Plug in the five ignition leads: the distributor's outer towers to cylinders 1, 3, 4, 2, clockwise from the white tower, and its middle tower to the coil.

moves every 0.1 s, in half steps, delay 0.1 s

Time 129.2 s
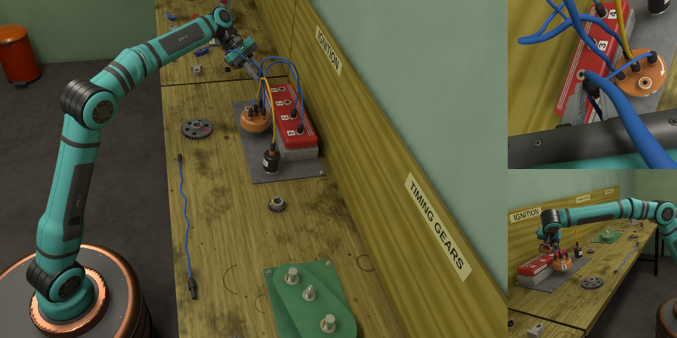C545 R511711580564568464431529433020

R569510522480458505500
R574520512483460505500
R581534505486460501500
R585544496487464499500
R580548492487468499500
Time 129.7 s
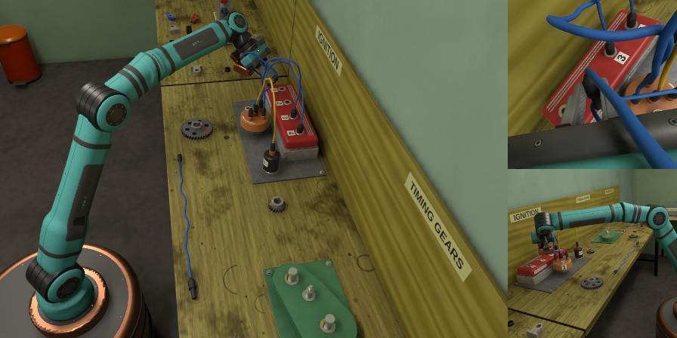C545 R525716580565568466449506414020

R568540490490476499500
R550532489493482499500
R521510484
hold
hold
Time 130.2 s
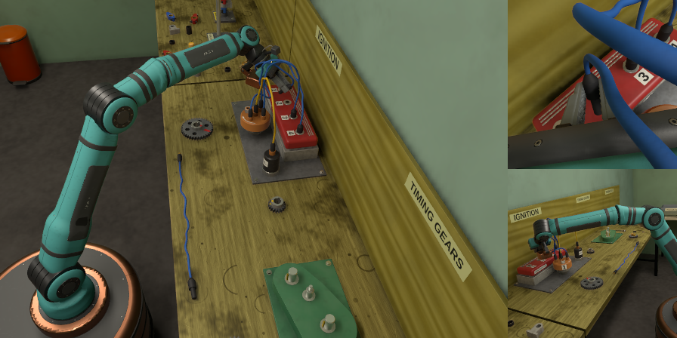C545 R537723579570566472463499407019

hold
hold
R484486504
R470474510
R451460517
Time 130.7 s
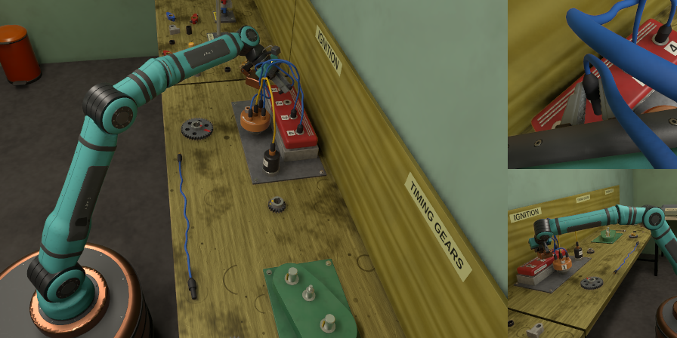C545 R536723579570566472463499407019

R441454519
R435450521
R433448522
R435448521
R438452522
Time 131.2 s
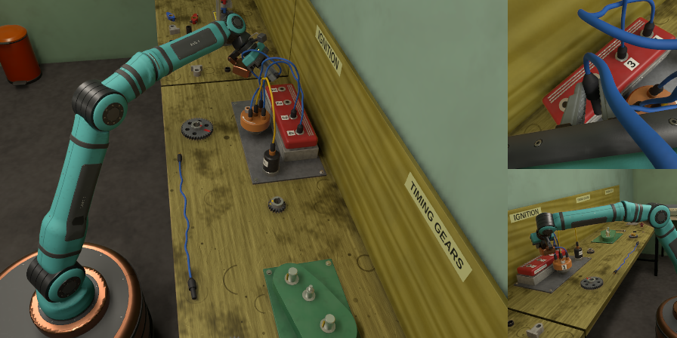C545 R523713583570566472463500407019

R445458519
R456464513
R472476507
hold
hold
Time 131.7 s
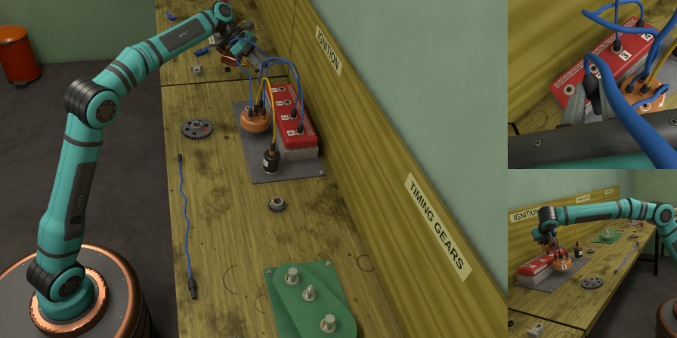C545 R514706587570566472463500407019

hold
E500491
E500467
E500436
E500412
E500408
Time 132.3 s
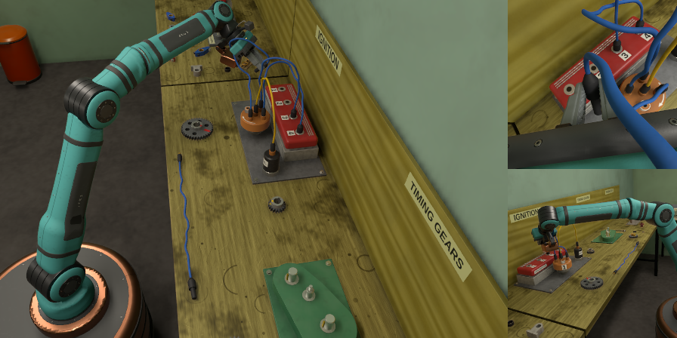C545 R514706587570566472463500407019

E500427
hold
hold
hold
hold
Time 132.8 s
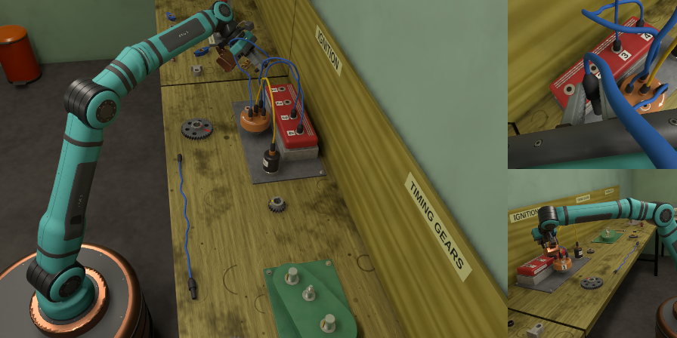C545 R514706587570566472463500407019

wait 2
R497498499
R491510510501494504500
R485526521503488507500
R474550538503478514500
R465568551505470519500
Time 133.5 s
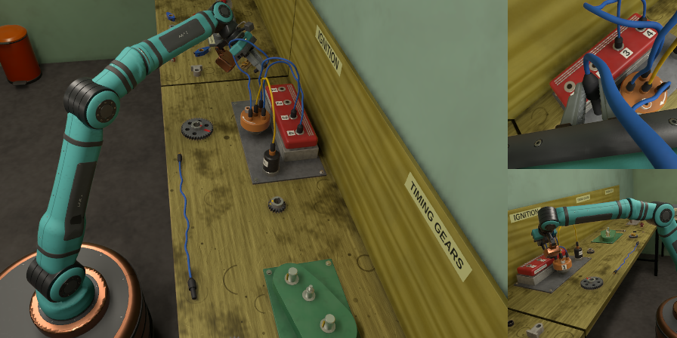C545 R513708589570567474466499406019

R459580562506464523500
R456584566506462523500
R455586565506462525500
R455588564504462526500
R456586563503462526500
